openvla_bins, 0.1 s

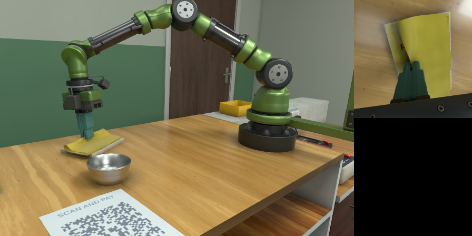R -253 45 753, 6 98 21, 94 1 -35, 2. Camera 264, 3 -97 -24

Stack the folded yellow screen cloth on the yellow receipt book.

125 129 129 128 128 128 10
